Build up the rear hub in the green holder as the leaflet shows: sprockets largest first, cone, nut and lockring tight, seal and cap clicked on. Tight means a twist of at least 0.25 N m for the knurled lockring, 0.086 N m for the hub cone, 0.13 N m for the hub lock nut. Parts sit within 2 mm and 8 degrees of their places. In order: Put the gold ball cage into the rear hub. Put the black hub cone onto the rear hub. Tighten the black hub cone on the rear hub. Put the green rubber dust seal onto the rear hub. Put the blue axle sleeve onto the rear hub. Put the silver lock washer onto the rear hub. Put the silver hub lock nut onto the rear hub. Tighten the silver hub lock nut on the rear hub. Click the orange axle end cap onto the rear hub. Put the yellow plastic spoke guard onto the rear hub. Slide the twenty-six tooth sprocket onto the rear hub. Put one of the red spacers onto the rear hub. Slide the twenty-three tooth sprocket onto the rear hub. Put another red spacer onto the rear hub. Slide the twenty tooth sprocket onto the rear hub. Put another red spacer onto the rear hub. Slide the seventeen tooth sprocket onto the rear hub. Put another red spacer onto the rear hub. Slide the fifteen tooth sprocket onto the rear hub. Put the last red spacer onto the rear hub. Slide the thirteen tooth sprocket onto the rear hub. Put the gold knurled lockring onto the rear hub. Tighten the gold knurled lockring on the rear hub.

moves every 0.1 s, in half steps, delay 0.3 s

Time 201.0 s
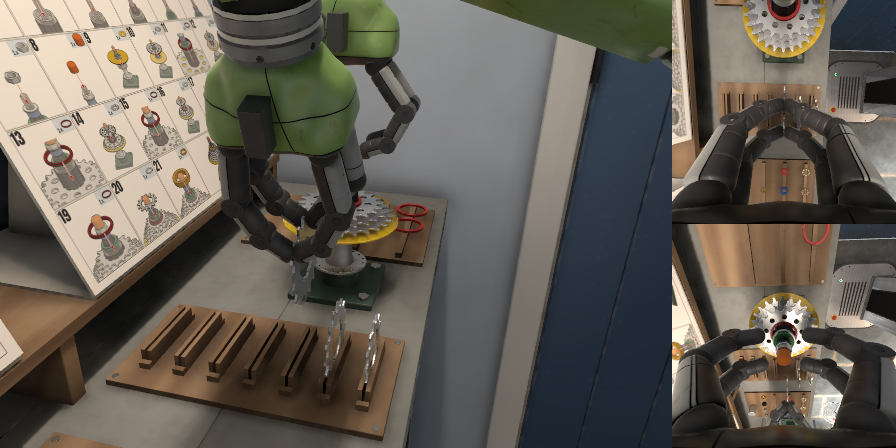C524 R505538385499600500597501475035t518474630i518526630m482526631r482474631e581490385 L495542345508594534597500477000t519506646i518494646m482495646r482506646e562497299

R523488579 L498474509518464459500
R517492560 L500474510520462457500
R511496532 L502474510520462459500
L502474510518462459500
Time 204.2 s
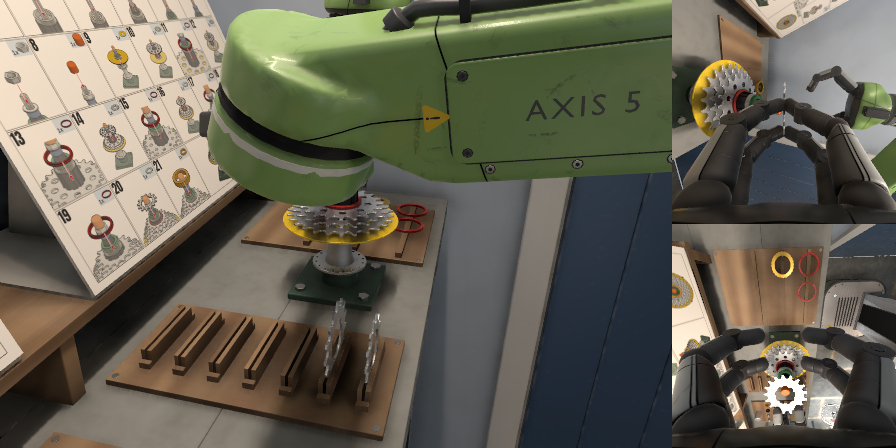C524 R510533407500600500597500475035t518474630i518526630m482526631r482474631e584487391 L503538373509530595502405530000t519506646i518494646m482495646r482506646e569494295

L502526502
L502514500
L502506498
L503504495
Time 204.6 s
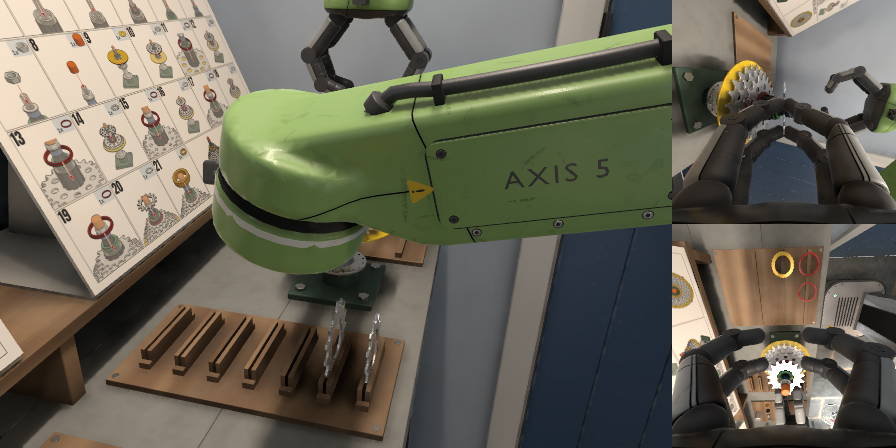C524 R510533407500600500597500475035t518474630i518526630m482526631r482474631e584487391 L503544373509530595502405530000t519506646i518494646m482495646r482506646e566497295

L501500496
L501500496
L501502496
L502504498
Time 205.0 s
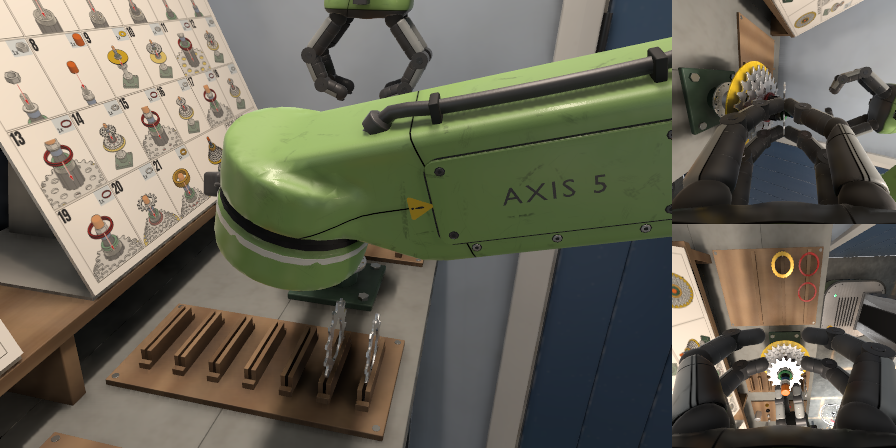C524 R510533407500600500597500475035t518474630i518526630m482526631r482474631e584487391 L503545373509531595502405530000t519506646i518494646m482495646r482506646e566497295

hold
L504502499
L504504499
L502506500
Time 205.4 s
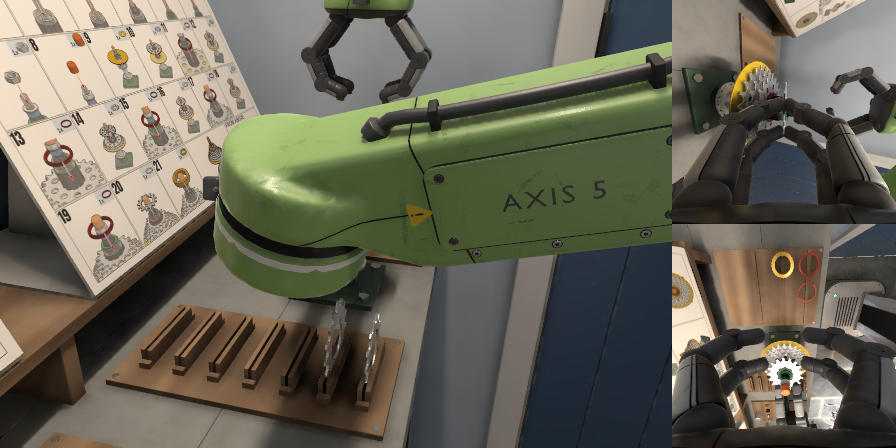C524 R510533407500600500597500475035t518474630i518526630m482526631r482474631e584487391 L502546372509530595502405530000t519505646i518494646m482495646r482506646e566497295

L502504500
L504506499
hold
Lt500484491i500524486m500524487r500477487
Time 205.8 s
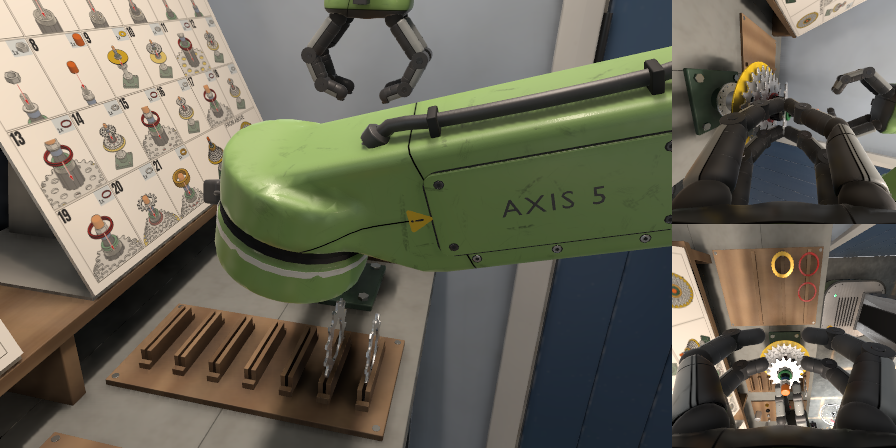C524 R510532407500600500597500475035t518474630i518526630m482526631r482474631e584487391 L502547372509530595503405530000t519505646i518494646m482495646r482506645e566497295

L502500500t500494497i500509496m500509496r500492496
L502500498t500501500i500499500m500499500r500501500
Lt500501500i500499500r500501500
Lt500502500i500499500m500499500r500501500
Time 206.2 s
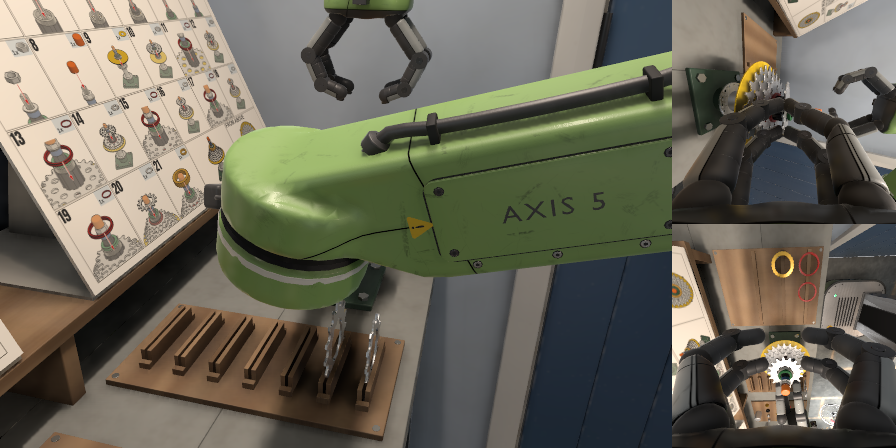C524 R510533407500600500597500475035t518474630i518526630m482526631r482474631e584487391 L503547372509530595502405530000t519506646i518493647m482494647r482506646e566498295

L501500496t500502500i500498500m500499500r500502500
L502500491t500504499i500496499m500497499r500504499
L502502489m500496499
L501500487t500502500i500495500r500502500
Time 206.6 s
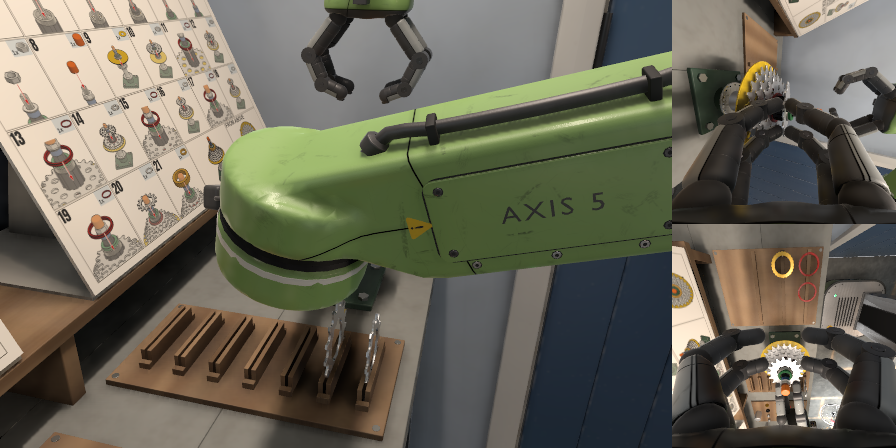C524 R510533407500600500597500475035t518474630i518526630m482526631r482474631e584487391 L502548372509531595503405531001t519509647i518492647m482492647r482509646e566498295

L501500484m500499500r500499500
L500498482
Li500501500
L501496496i500501500m500499500r500500501
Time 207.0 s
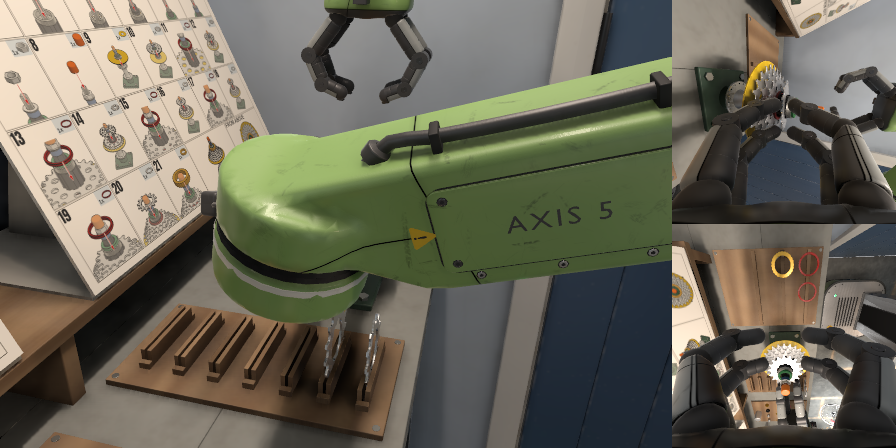C524 R510533407500600500597500475035t518474630i518526630m482526631r482474631e584487391 L502548369509531595502405531008t519512646i518487646m482488646r482512645e566498294

Lr500501501
Lt500501500r500502501
R504504501 L502494498500502502500t500503500i500498500m500497500r500503500
R511524504 L501474485497506507500
R522546508 L498454472495512513500
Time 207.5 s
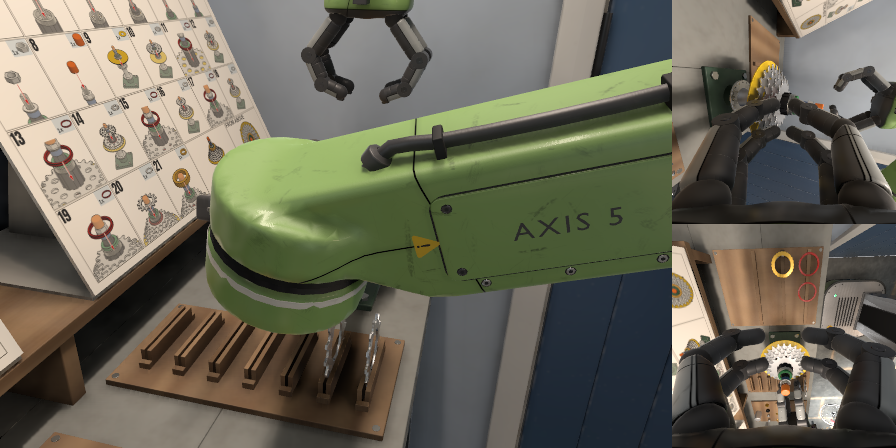C524 R510533407500600500597500475035t518474630i518526630m482526631r482474631e584487391 L502548368509531595502405531008t519512646i518488646m482488646r482511646e566498294

R531568510 L498458470493516516500
R537580513 L501474473493518518500
R538586515 L500486480491524524500
R538586515 L498490482487532533500
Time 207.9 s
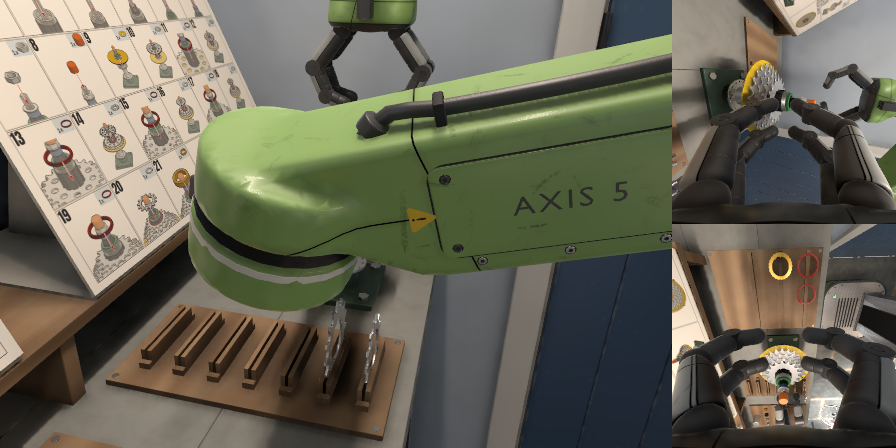C524 R513539408500600500597500475035t518474630i518526630m482526631r482474631e588492391 L502542364512533594510406532012t519515646i518486646m482486646r482514646e566495293

R538586515 L498492482483538538500
R535582513500498502500 L500494480482540541500
R531568510 L501496475482542541500
R524550507 L500496471482542541500
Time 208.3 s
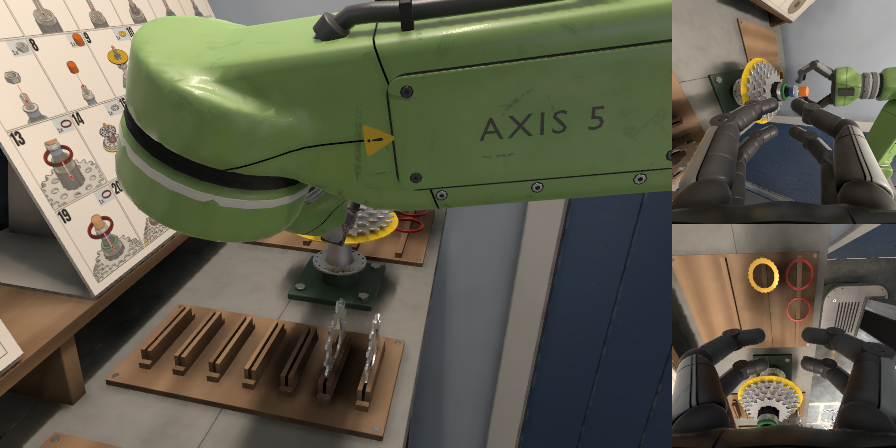C524 R521559411500600500597499475035t518474630i518526630m482526631r482474631e595500390 L502540359523545586538414535013t519515646i518486646m482485646r482514646e562493293

R515526505 L500498471484540540500
L502500471484540540500
R502498500 L502504471482540541500
L502508469482540541500
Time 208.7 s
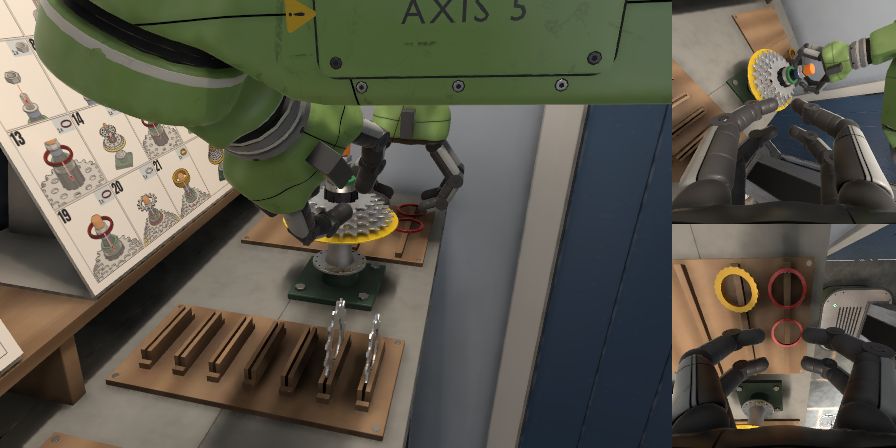C524 R525570413500600500597500476035t518474630i518526630m482526631r482474631e599505390 L501540354529561574566431530013t519515646i518486646m482485646r482514646e558490294

L501514467484540540500
L503520465484540540500
L503524465484540540500e523526501
Re496494501 L503526467484538540500e527532501
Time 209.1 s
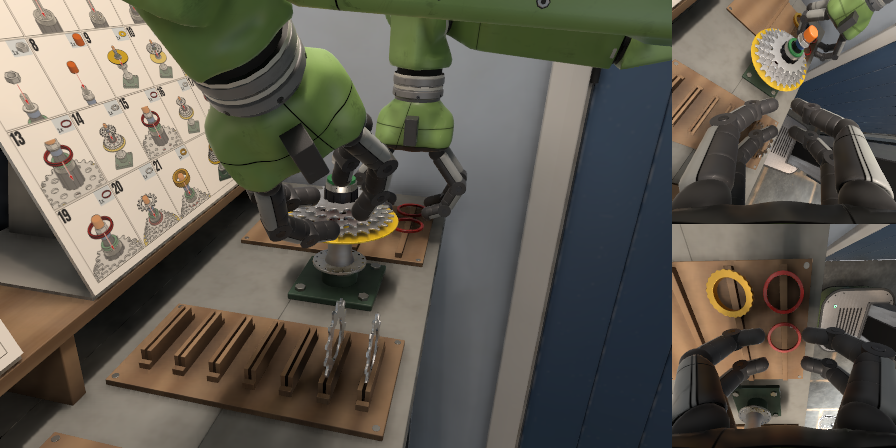C524 R526570413500600500597500476035t518474630i518526630m482526631r482474631e600505390 L501542348528577558589457514013t519515646i518486646m482485646r482514646e560491295

L503520473485534536500e527528501
Re498492500 L502514481486530531500e525522501
L503514487489524525500
L502514489492518518500
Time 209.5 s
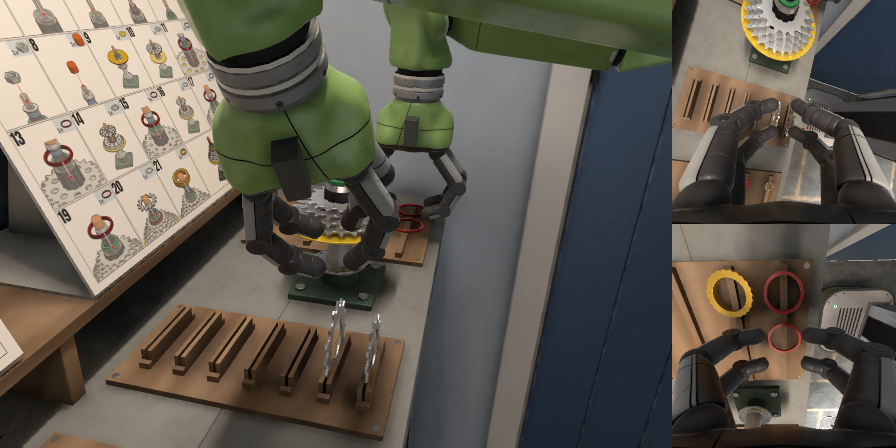C524 R526570413500600500597500476035t518474630i518526630m482526631r482474631e599504390 L501547340518589542598484491013t519515646i518486646m482485646r482514646e565496295

L503526493494510511500
L505538495
L504530497
hold
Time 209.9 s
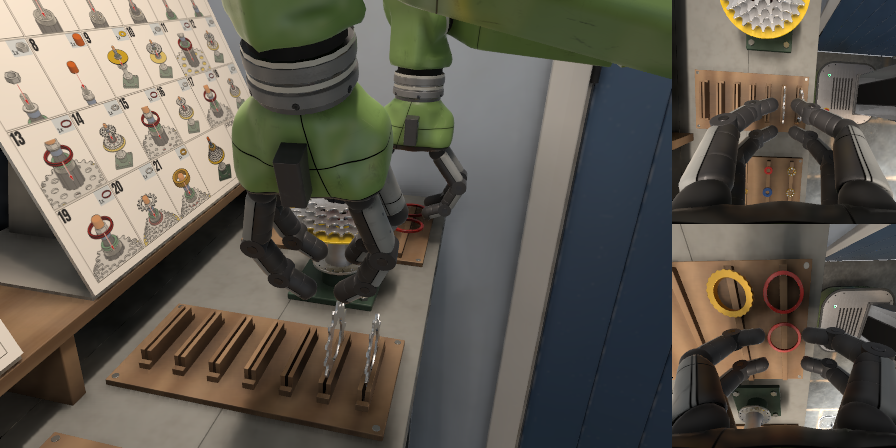C524 R526570413500600500597500476035t518474630i518526630m482526631r482474631e599504390 L501550337509594534597499476013t519515646i518486646m482485646r482514646e569500295

L502500500
hold
R502500500
R502510500
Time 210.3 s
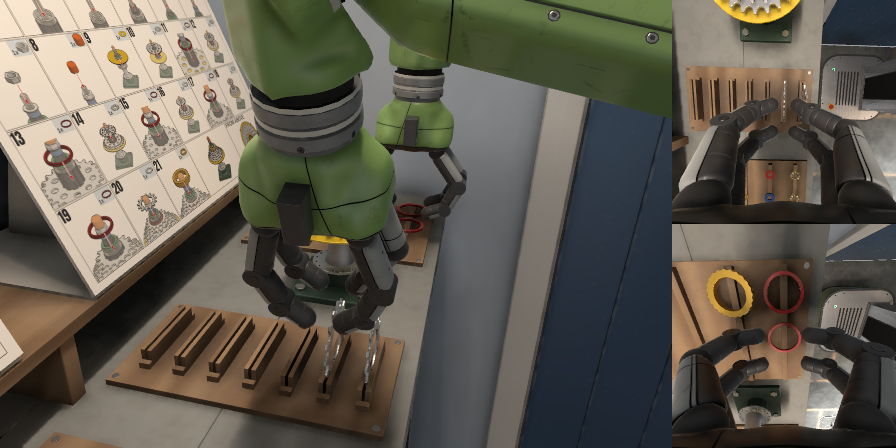C524 R526570413500600500597500476035t518474630i518526630m482526631r482474631e599504390 L501555337508594533597500476013t519515646i518486646m482485646r482514646e570501295

R502518500500502500500
R502524500
R500522500t500503501i500498501m500497500r500503500
R502518500t500509501i500492501m500491500r500509500
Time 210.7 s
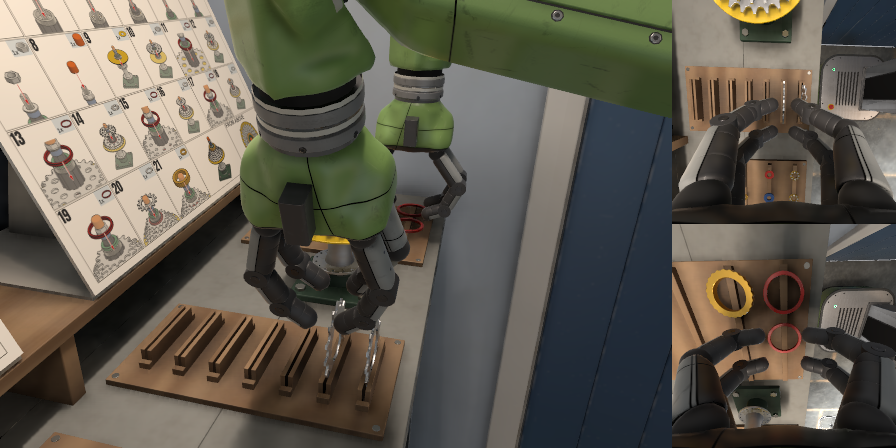C524 R526572413500600500597500476035t518474630i518526630m482526631r482474631e599505390 L501555337508594533597500476013t519515646i518486646m482485646r482514646e570501295

R502510500t500512500i500488500m500488500r500512500
Rt500501499i500497499m500497499r500503499
Rt500500498i500496497m500496497r500504497
Rm500496496
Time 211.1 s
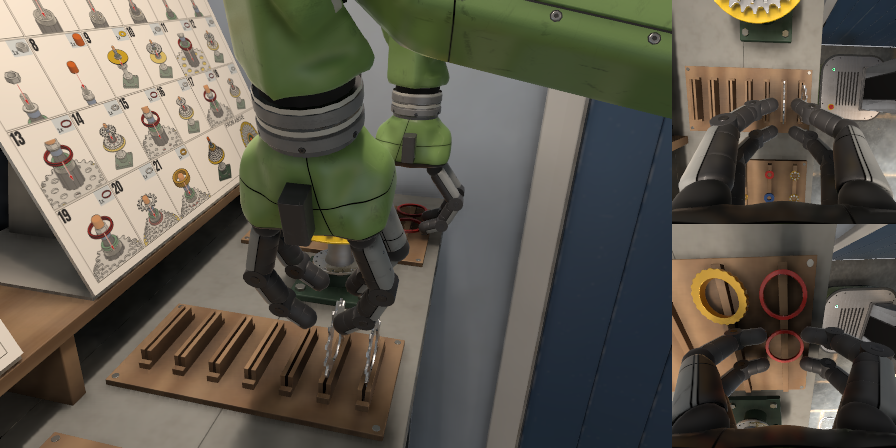C524 R526576413500600500597500475026t518480631i518522631m482522631r482479631e599506390 L501555337508594533597500476013t519515646i518486646m482485646r482514646e570501295

Ri500498498m500497498r500503498
hold
hold
hold
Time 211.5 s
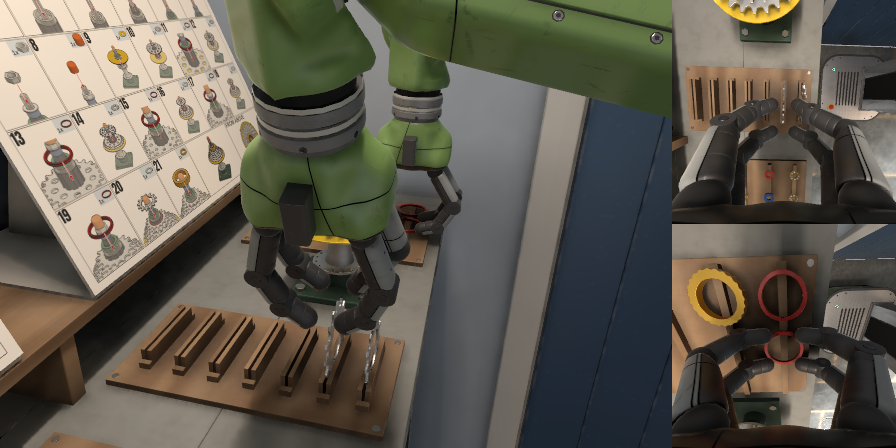C524 R526576413500600500597500475022t518480630i518519630m482519629r482481630e599506390 L501555337508594533597500476013t519515646i518486646m482485646r482514646e570501295

R502494498 L503510504
R502486498 L504522507502502500500
R499458496 L504528509
R496430493 L504524507t500498500i500502500m500502500r500499500
R488408482 L503516505t500496500i500504500m500504500r500496500
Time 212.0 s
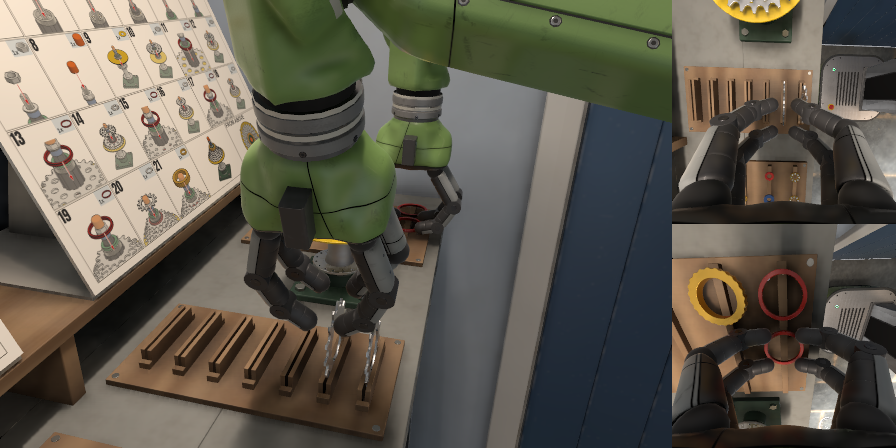C524 R526574413500600500597500475023t518480630i518519629m482519629r482481630e599506390 L501558338509594533597500475013t519515646i518486646m482485646r482514646e570502295

R481402467502500498500 L505510503t500496500i500504500m500504500
R472400453 L502504502t500496500i500505500m500505500
R464404444500500498500 Lt500496500i500505500m500505500r500496500
R461410441 Lt500496500i500505500m500505500
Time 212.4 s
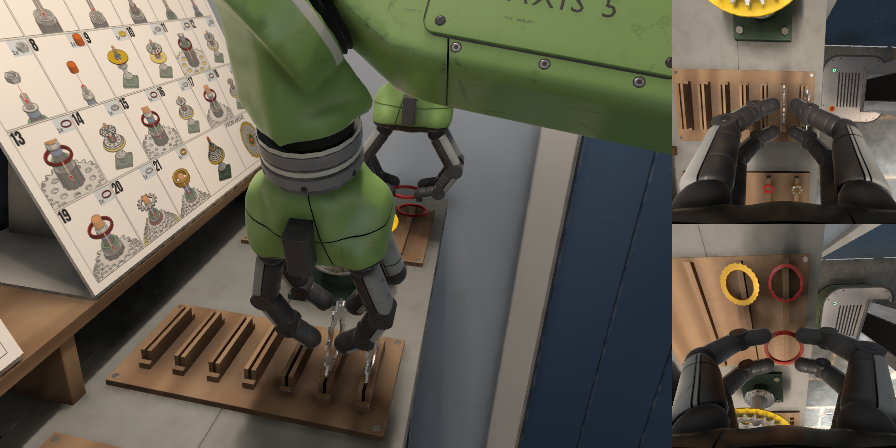C524 R523559409499600500597501475023t518480630i518519629m482519629r482481630e598500389 L502562339509594533597500475007t519511646i518489646m482488646r482511646e570504295

R458414437 Lt500496500i500505500m500505500r500496500
R454430428i500499500 Lt500501500i500500499m500501500r500496500
R449448421 Lt500493496i500512494m500511494r500489495
R451476422 Lt500484492i500523487m500522487r500478488
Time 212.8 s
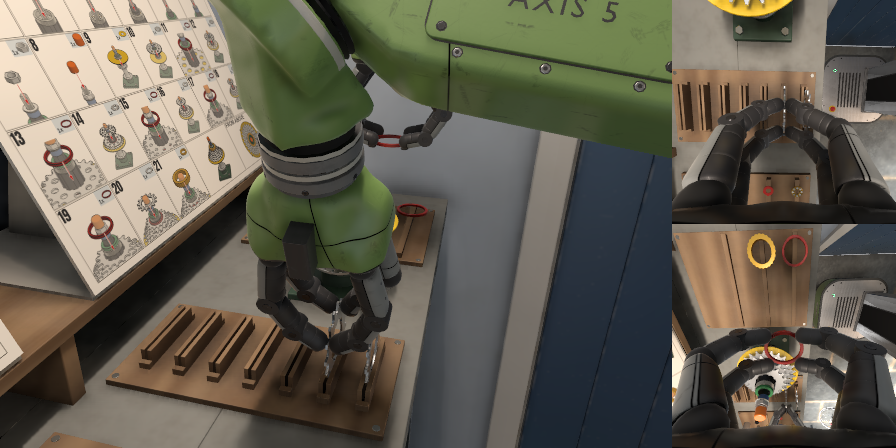C524 R515540398500600501597500475023t518480630i518519629m482519629r482481630e590492387 L502562339509594534597500475000t519508647i518492647m482492647r482508646e570504295

R457500433 Lt500478488i500531481m500531480r500470481
R475530458
R490550480 Lm500529482r500472482
R499560494 Li500529482
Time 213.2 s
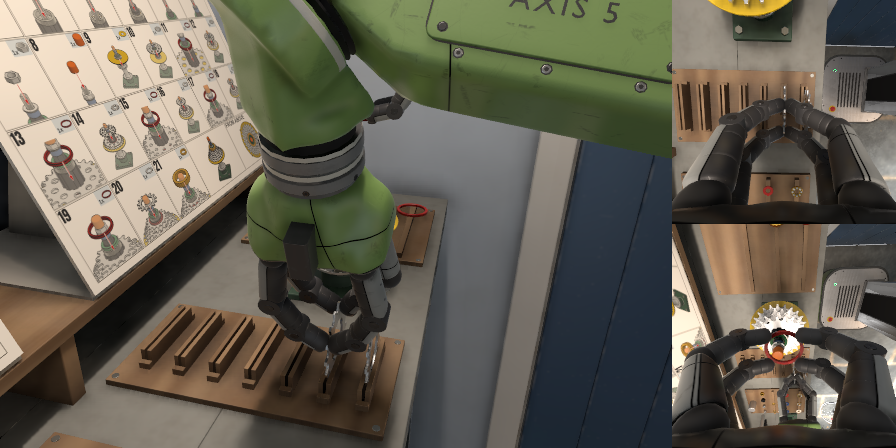C524 R505534382501600501597499475023t518480630i518519630m482519629r482481630e580488383 L502562339509594533597500475000t519506646i518494646m482494646r482506646e570504295

R502556500
R504536501 L502498502
R504514501
hold
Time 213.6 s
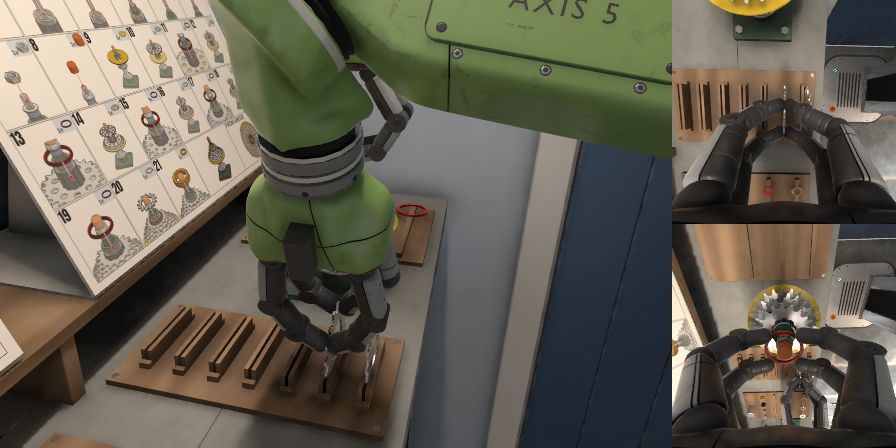C524 R503545380501600500597499475023t518481630i518519630m482519629r482481630e579494383 L502562339509594534597500475000t519506646i518494646m482494646r482506646e570504295

hold
R502502502
R503506504e500496502
R502506502
R502504500
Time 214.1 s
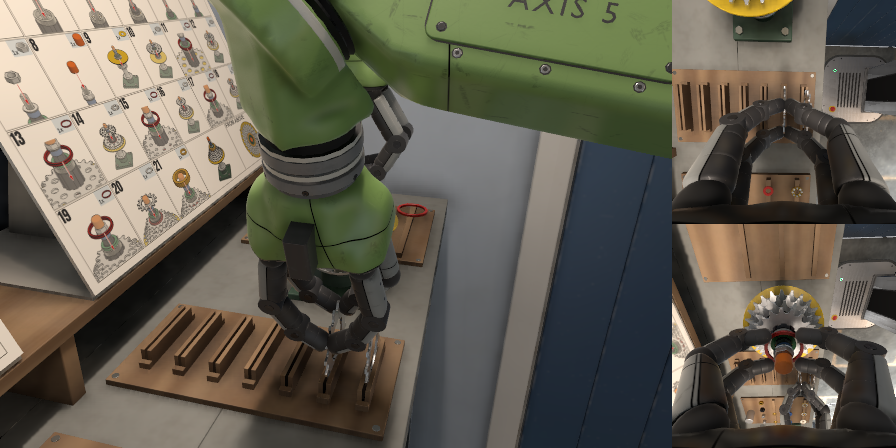C524 R503547380500600500597500475023t518480630i518519630m482519629r482481630e580495383 L502562339509594534597500475000t519506646i518494646m482494646r482506646e570504295

R502506500r500503498
R502506500
R502506500
R502508500
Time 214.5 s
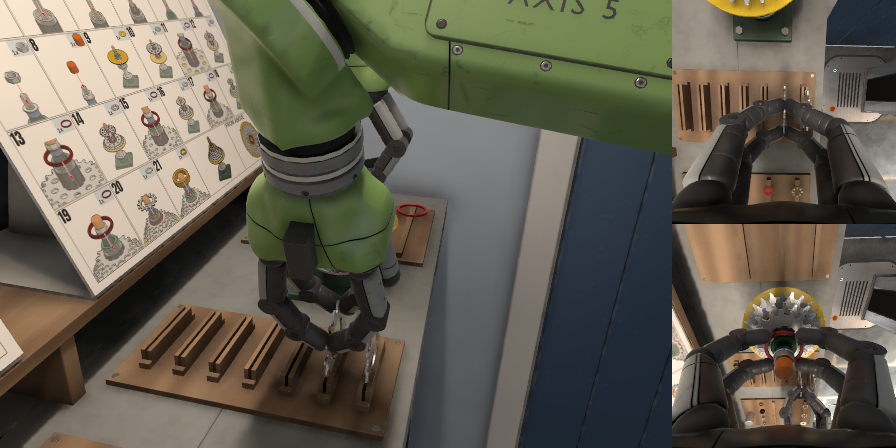C524 R503548380501600500597500475023t518480630i518519630m482519629r482481630e580495383 L502562339509594533597500475000t519506646i518494646m482494646r482506646e570503295

R502512502
R502516502r500503499
R502514500
R502510500m500498500r500502500
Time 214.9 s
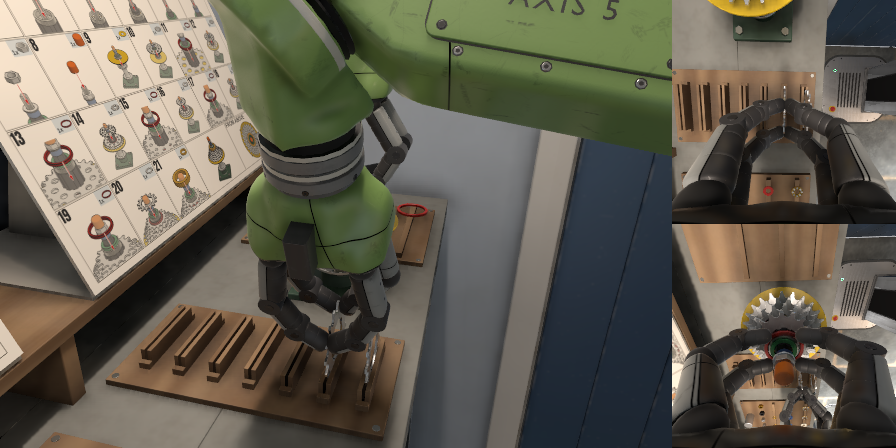C524 R503550380500600500597500475023t518481630i518519630m482519629r482481629e580496383 L502562339509594534597500475000t519506646i518494646m482494646r482506646e570503295

Ri500499500m500499500r500501500
R502498500t500499500i500501500m500501500r500499500
Rt500498500i500502500
Rt500497500i500503500m500502500r500498500
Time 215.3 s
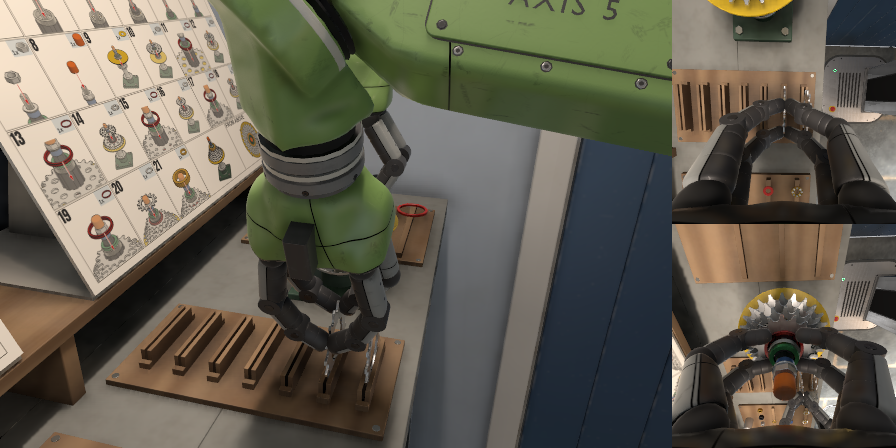C524 R503553380501600500597500475023t518481630i518519630m482520630r482481630e580497383 L502562339509594534597500475000t519506646i518494646m482494646r482506646e570503295

Rt500497500i500503500m500503500r500497500
R502498502t500496500i500505500m500505500r500495500
hold
hold
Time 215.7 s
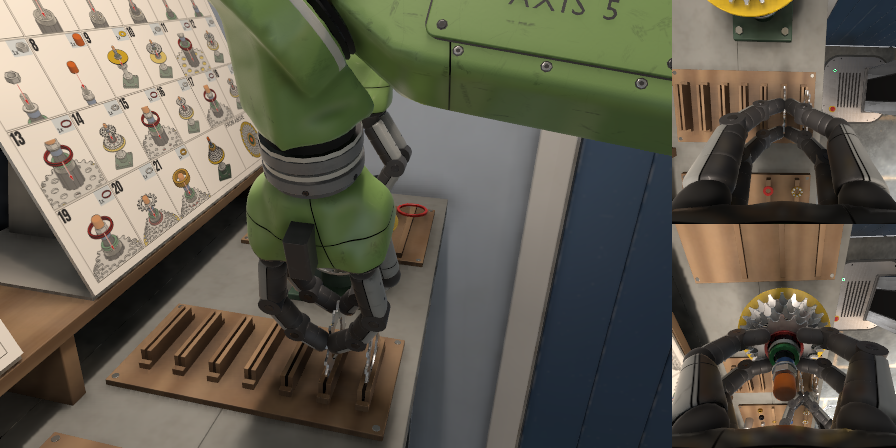C524 R503553380500600500597500475027t518478630i518522630m482521630r482480630e580497383 L502562339509594534597500475000t519506646i518494646m482494646r482506646e570503295

R502472500t500499501m500502501r500498501 L504468507
R502444502t500499501i500500501 L505436513
R507428513 L506414521
R512432528 L507416523500498500500
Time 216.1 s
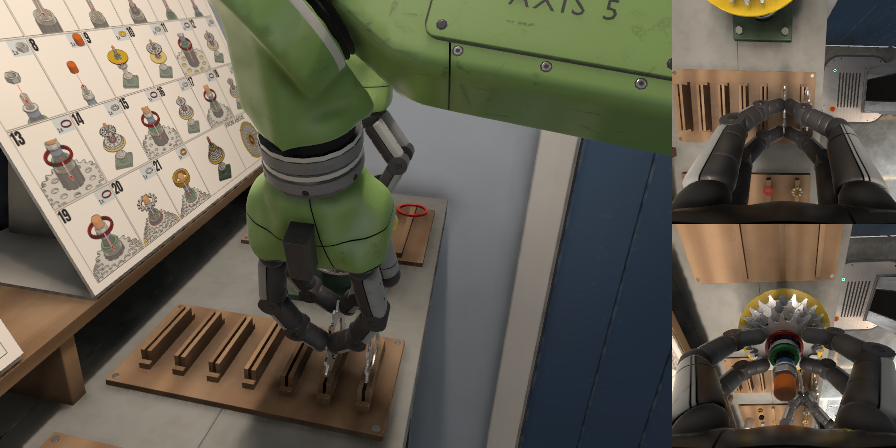C524 R503553380501600500597500475035t518475630i518526630m482525630r482475630e580496383 L502562339509594533597500475000t519506646i518494646m482494646r482506646e570503295

R515442552500500500500 L504434520503494493500e483478508
R519454574e502484512 L500460512505488485500e475480505
R522468587 L496474509511476473500
R522480587 L494476509515468464500
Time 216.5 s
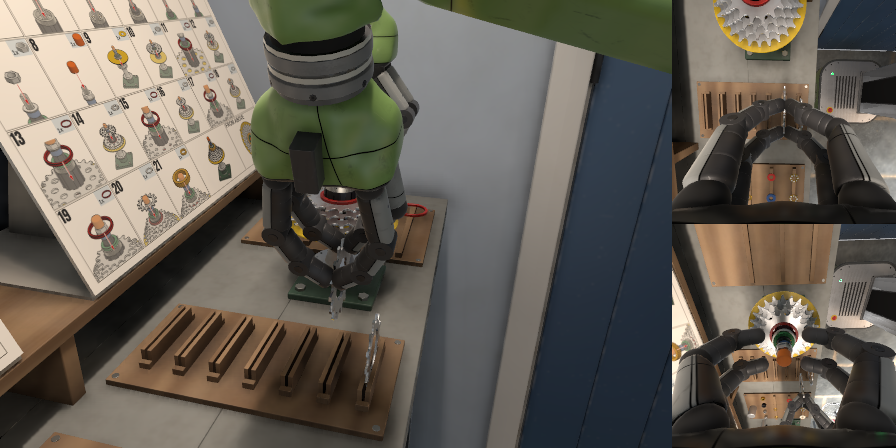C524 R504539384500600500597500475036t518474631i518526631m482526631r482474630e581490385 L503545344508594534597500476000t519506646i518494646m482494646r482506646e569497297

R520488576 L494474511518464459500
R516492556 L497470513518462459500
R510496531 L499468513518462459500
R506498511 L499470513518462459500
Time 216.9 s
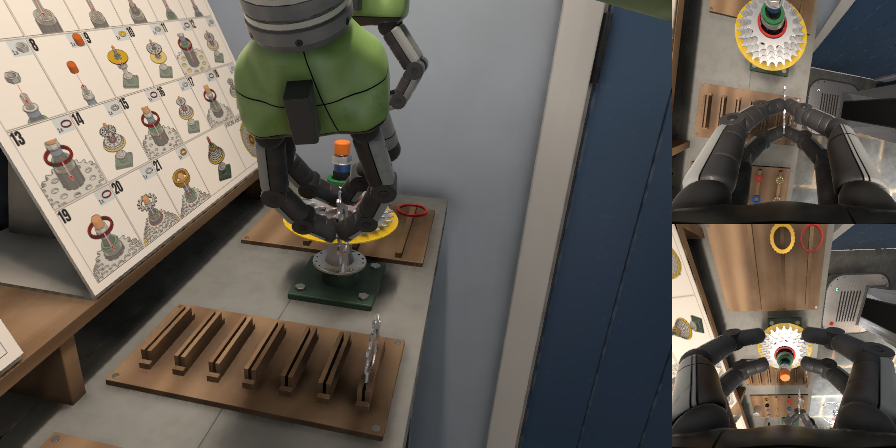C524 R509533401500600500597500475036t518474631i518526631m482526631r482474630e583489390 L502540346520588543598482493000t519506646i518494646m482494646r482506646e562491297

L499474513520462459500
L499476515520462459500
L501480516518462459500
L503484516518462459500
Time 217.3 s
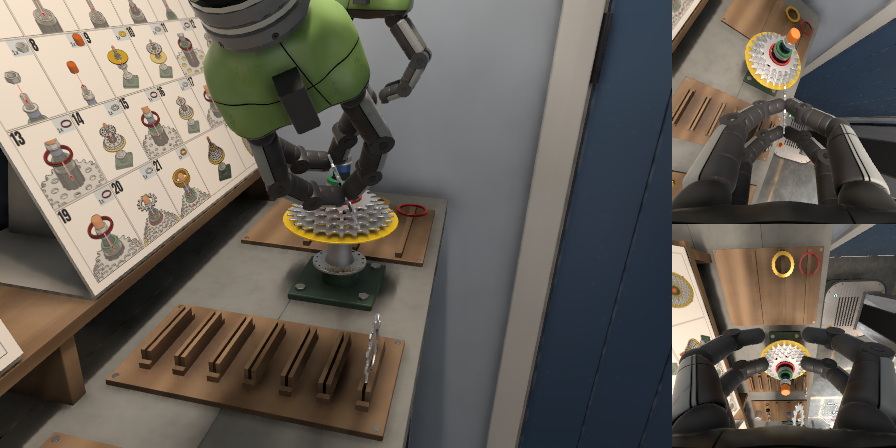C524 R510533407500600500597500475036t518474631i518526631m482526631r482474630e584488391 L501533350530572563585450516000t519506646i518494646m482494646r482506646e558487295

L505488515517464462500
L506490517515468466500
L505490525515468466500
L507494533517464462500
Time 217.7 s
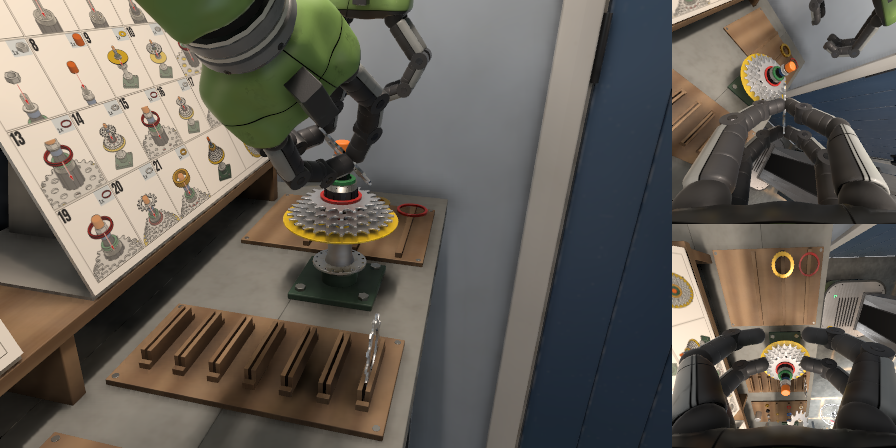C524 R510533407500600500597500475036t518474631i518526631m482526631r482474630e584488391 L501529353530556577564428527000t519506646i518494646m482494646r482506645e559486293

L507502535519464461500
L509510535517466464500
L508512529515468466500
L509510523516468468500e536522499
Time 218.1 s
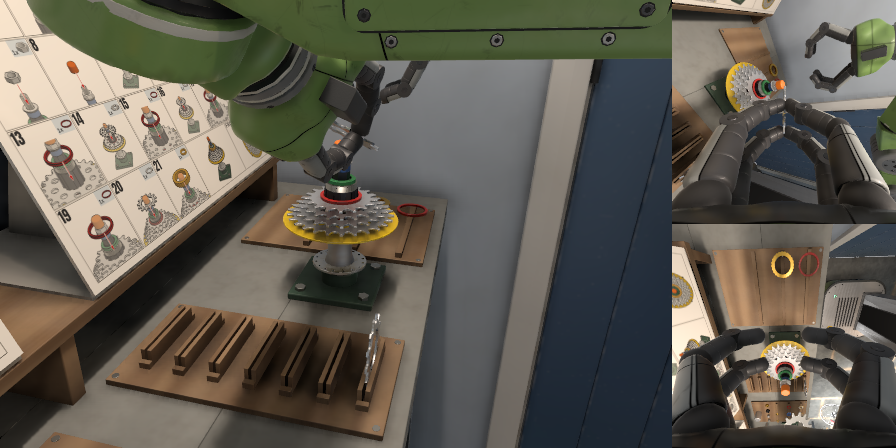C524 R510533407500600500597500475036t518474631i518526631m482526631r482474630e584488391 L502527359523541589536412531000t519506646i518494646m482494646r482506645e564488293

L506508521510476478500e531522500
Re502488500 L505508525501486485500e519520504
L502508538493494495500t500480488i500528483m500528483r500471481e506512509
L501512545488496500500e499506513
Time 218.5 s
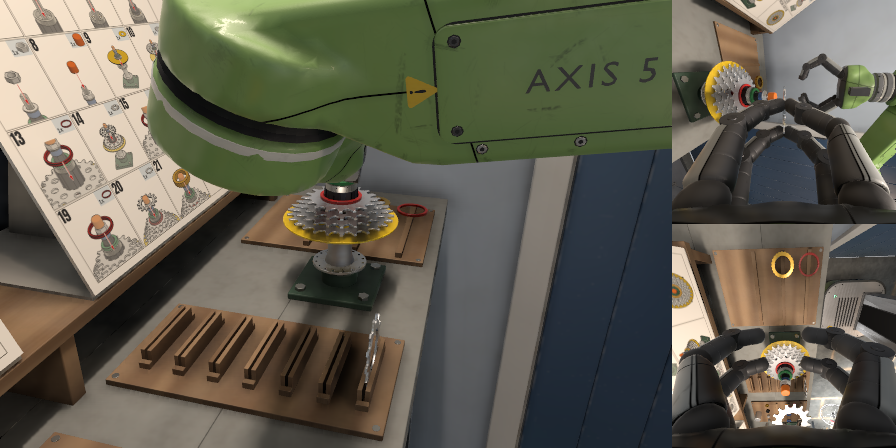C524 R510533407500600500597500475036t518474631i518526631m482526631r482474630e583489391 L503530365510527596507404526000t519506646i518494646m482494646r482506645e570492292

L503510532490498502500
hold
L504500501498500500500
hold
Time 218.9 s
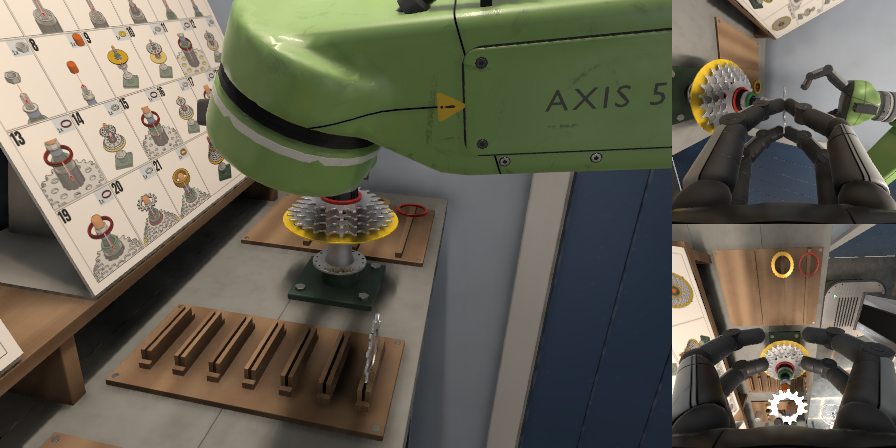C524 R510533407500600500597500475036t518474631i518526631m482526631r482474630e584487391 L503532374507532595503405532000t519506645i518494646m482494646r482506645e571494294

hold
L500508500500502500500
L498520500500504500500
L498536500
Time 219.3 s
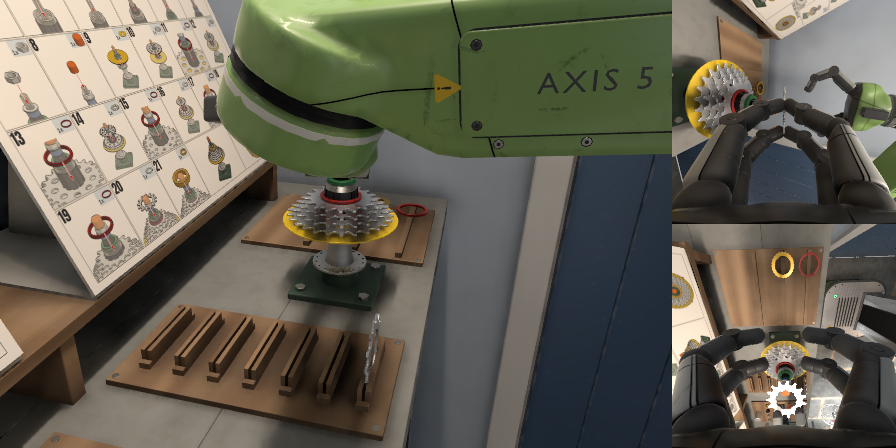C524 R510533407500600500597500475036t518474631i518526631m482526631r482474630e584487391 L503532374507533594503406533000t519506645i518494646m482494646r482506645e571494294

L500544500
L502544502
L504538501500500500500
L504526501
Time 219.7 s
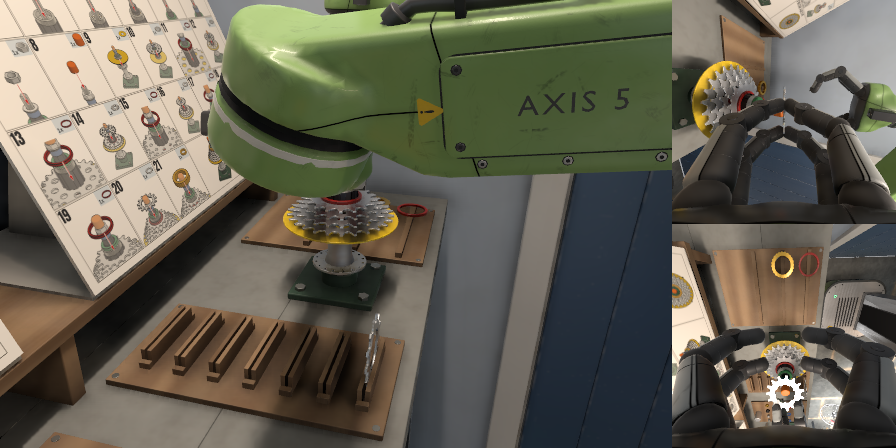C524 R510533407500600500597500475036t518474631i518526631m482526631r482474630e584487391 L502539374509533594503405533000t519506645i518494646m482494646r482506645e568496295

L502516500
L502506498
L501502496
L503500495
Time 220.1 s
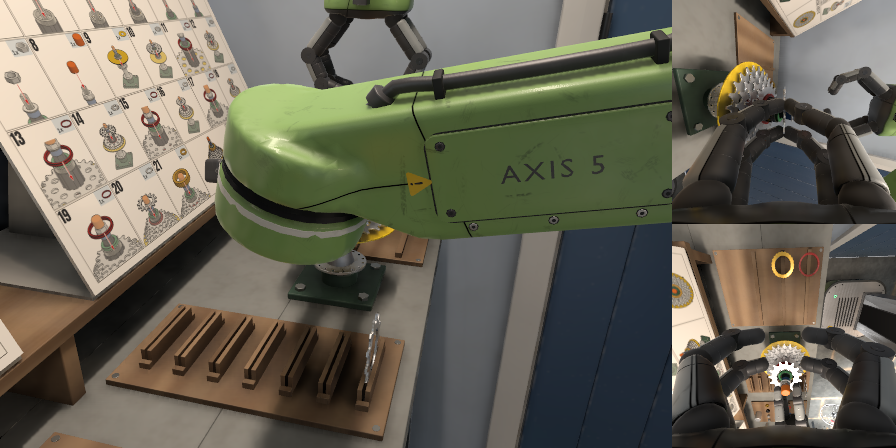C524 R510533407500600500597500475036t518474631i518526631m482526631r482474630e584487391 L503545374509532594503405532000t519506645i518494646m482494646r482506645e567498296

L501500496
L501502496
L499502496t500485492i500522488m500522488r500478487
L501502494t500495498i500508497m500508497r500492497
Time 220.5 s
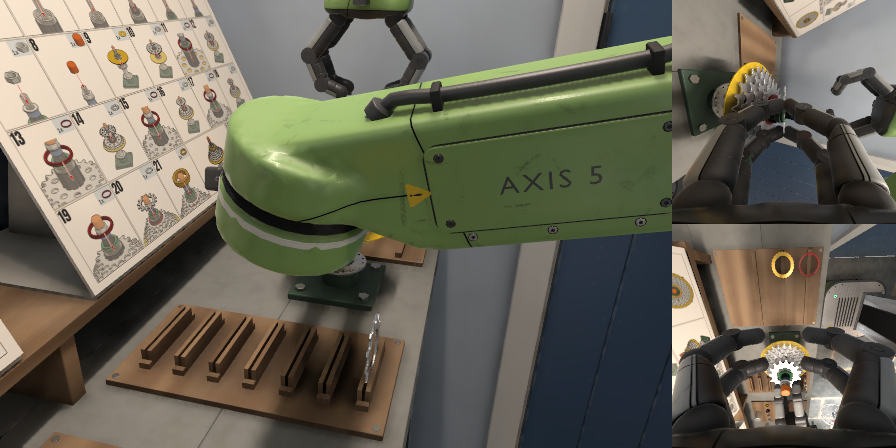C524 R510533407500600500597500475036t518474631i518526631m482526631r482474630e584487391 L503546374509533594503405533000t519506645i518494646m482494646r482506645e567498295

Lt500501500i500499500m500499500r500501500
Lt500501500r500501500
L499498496t500502499i500499499m500499499r500501499
L501500494t500502499i500499499m500498499r500502499
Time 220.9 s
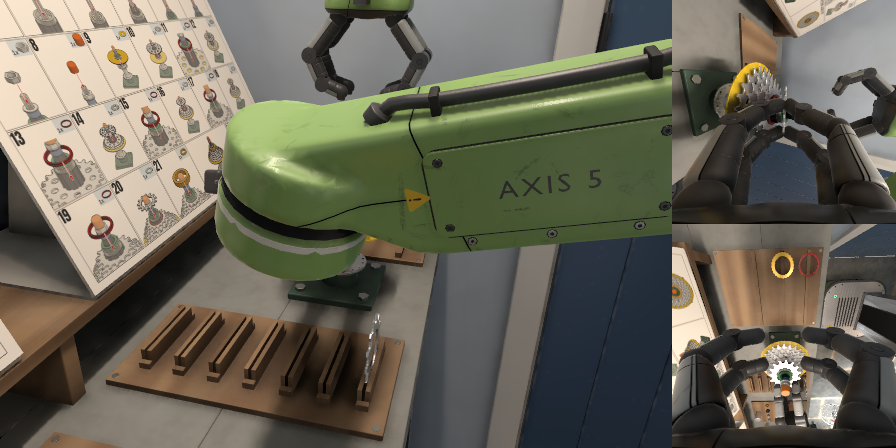C524 R510533407500600500597500475036t518474631i518526631m482526631r482474630e584487391 L502546374509533594503405533000t519507646i518493646m482494646r482507646e567498295

L502500491i500498499
L501500487
L501500485i500499500
L501500484
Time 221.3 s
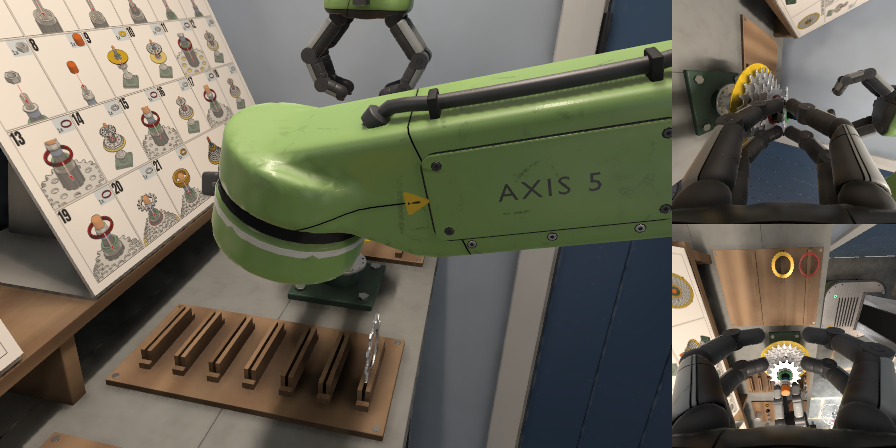C524 R510533407500600500597500475036t518474631i518526631m482526631r482474630e584487391 L502546372509533594503406533002t519510645i518491646m482491646r482509645e567498295

L501498484i500499500m500499500
L501498487
Lt500501501i500498501m500498501r500501501
L502498500t500502501r500502501
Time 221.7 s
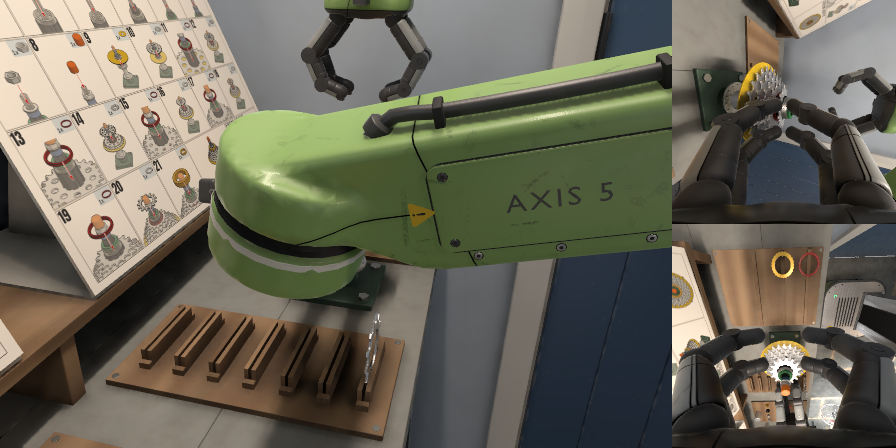C524 R510533407500600500597500475036t518474631i518526631m482526631r482474630e584487391 L502547369508533594503406533004t519510645i518490646m482490646r482510645e567498294

Lt500502501
R504502501500504500500 L502494498500502502500t500504501i500497501m500497501r500504501
R515524511500530500500 L501474484497506507500i500497500m500497500
R526548525500562500500 L500454471495512513500
R536568535500588500500 L504458469493516516500
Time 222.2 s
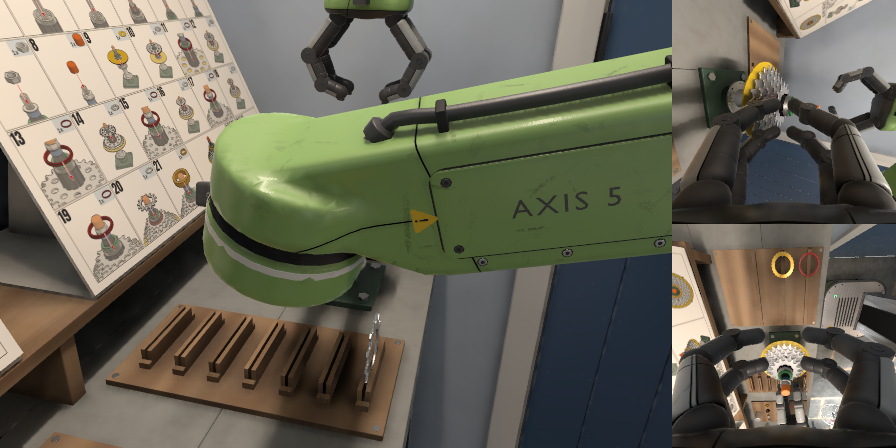C524 R510533407500600500597500475036t518474631i518526631m482526631r482474630e584487391 L502546369509533594503406533007t519512646i518488647m482488646r482511646e567498294

R542578542500600502500 L505476474493518516500
R546584544500600502500 L506490478491526524500
R544584544500594500500e535546503 L504492481487534533500
R543586542500584500500 L504494479483538538500
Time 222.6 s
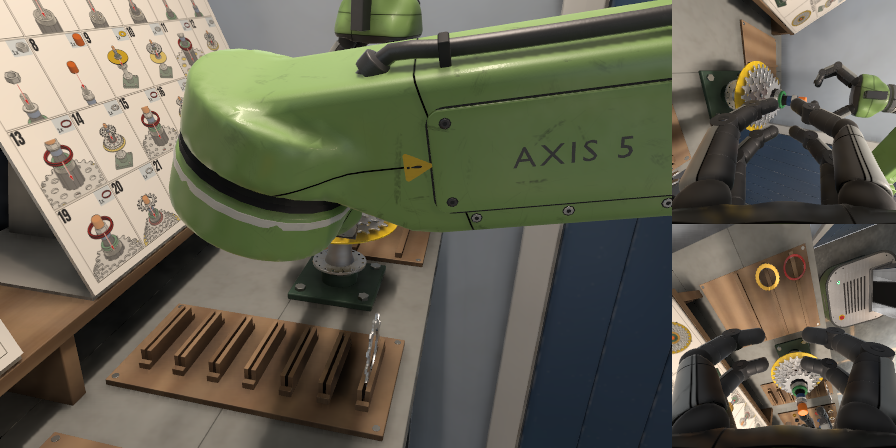C524 R516545413500600500569500428036t518474631i518526631m482526631r482474630e589497392 L502539363514538592516408535013t519514647i518485647m482486646r482514647e567495293

R543582542500576500500 L505496476484540540500
R538568535500562502500 L508498472484542540500
R528552527500548502500 L510502469482542541500
R517528515502526500500 L510502469482542541500
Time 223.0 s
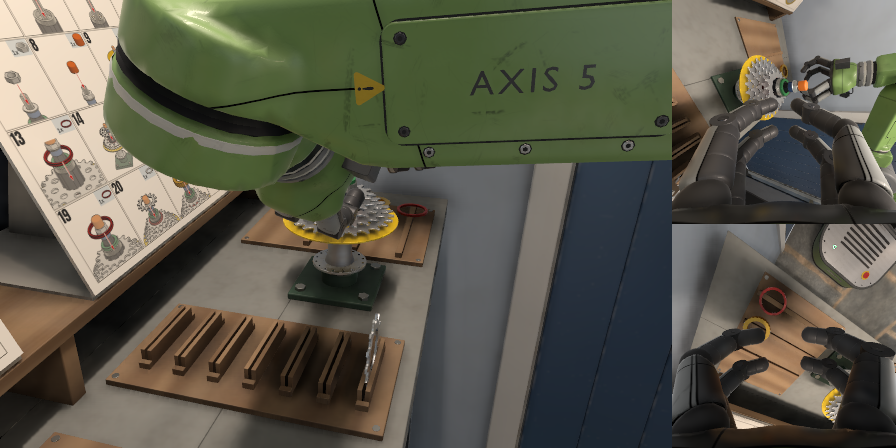C524 R524561421500600500521500402036t518474631i518526631m482526631r482474630e596507393 L503539359523549584543418537013t519514647i518485647m482486646r482514647e563493293

L510506469484542540500
L510508467484540540500
R502500498500500500500 L509514465484540540500
L511518463484540540500
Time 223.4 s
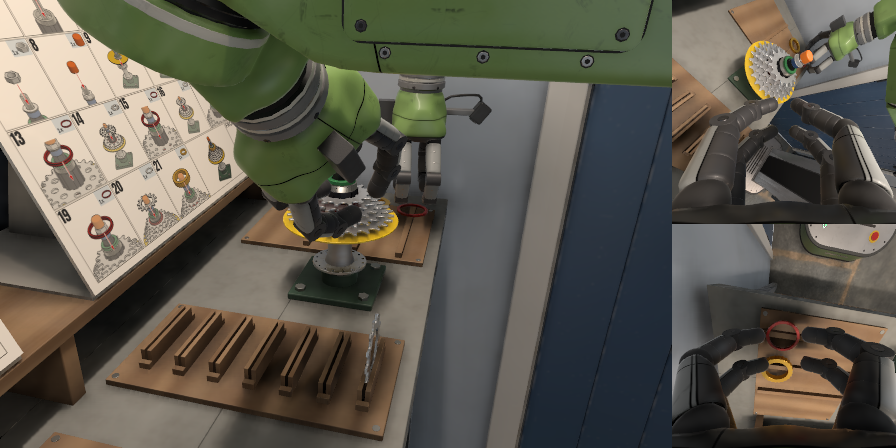C524 R529570426500600500493500400036t518474631i518526631m482526631r482474630e598510393 L505540353529566569574439528013t519514647i518485647m482486646r482514647e562491294

R502498500 L513524463484540540500
L514528460482540541500
L513530463483538538500
L510524471485534534500
